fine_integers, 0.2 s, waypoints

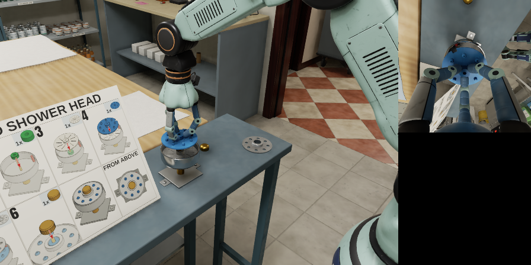R 438 -277 135, 0 0 -100, -61 79 0, 15, tips 0 -15 146, 14 7 146, -14 8 146. Base. Camera 351 448 590, 4 -85 -53, -100 -6 1
43787,-27665,13507,-10082,29721,52,1528,0,-1519,14565,1359,733,14572,-1422,792,14626,0,0,0

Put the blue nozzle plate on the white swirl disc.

43768,-27689,13509,-10069,29680,-7,65,0,-369,14018,-140,32,13772,215,-148,13689,-2,0,1
